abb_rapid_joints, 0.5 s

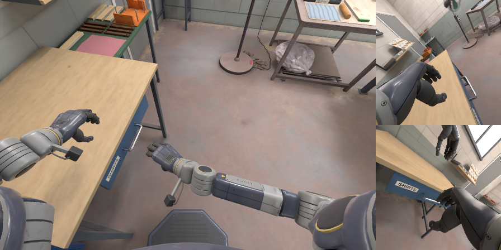R joints 54 26 -125 99 -22 -27 49, 347 121 141, 29 37 -88, 55 69 47, 57, tips 15 11 125, 21 83 126, 4 83 126, -13 83 122, -28 85 109. L joints 107 85 -117 126 33 -21 43, 401 321 281, 31 -4 -95, -94 14 -31, 41, tips 15 -18 124, 21 -75 125, 4 -75 125, -13 -76 121, -28 -78 109. Torso joints 660. Base. Head 0 57. Camera 102 1 776, 54 0 -84, 0 -100 0
T_ROB_R: MoveAbsJ [53.6,25.6,-125.1,99.2,-22.4,-27.3,48.8], vmax, fine, tool0;
T_ROB_R: g_MoveTo 56.6;
T_ROB_R: Set_thumb [14.6,11.1,124.6];
T_ROB_R: Set_index [21.0,82.6,125.9];
T_ROB_R: Set_middle [3.7,82.8,125.6];
T_ROB_R: Set_ring [-12.5,83.1,121.7];
T_ROB_R: Set_little [-27.6,85.4,109.1];
T_ROB_L: MoveAbsJ [106.7,85.2,-117.0,125.8,33.0,-21.2,43.3], vmax, fine, tool0;
T_ROB_L: g_MoveTo 41.4;
T_ROB_L: Set_thumb [14.8,-18.5,124.5];
T_ROB_L: Set_index [21.2,-74.8,125.3];
T_ROB_L: Set_middle [4.2,-74.9,125.2];
T_ROB_L: Set_ring [-12.5,-75.8,121.4];
T_ROB_L: Set_little [-27.8,-77.8,109.4];
Set_torso [660.1];
Set_base [0.0,0.0,0.0];
Set_head [-0.1,57.2];

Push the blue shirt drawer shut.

Stop;
